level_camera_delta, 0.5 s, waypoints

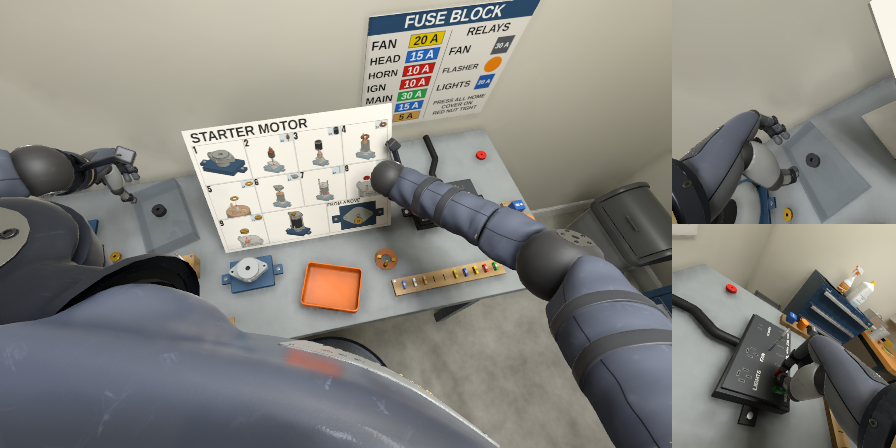R 243 665 382, 19 98 5, 98 -19 3, 0, tips 13 46 121, 16 57 126, 6 45 63, -10 43 56, -22 42 51. L -439 549 370, 0 100 0, 32 0 -95, 44, tips 15 -17 124, 23 -77 125, 6 -76 125, -10 -40 66, -21 -39 60. Base. Head 23 63. Camera 710, 0 89 46, 100 0 0

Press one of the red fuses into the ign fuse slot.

R499513498499500501500t506527485i507463478m500500500r500499502l501499501 L502500502499501500501t501501500i500500500m500501500r500500500l500501500 B500500500 E500500
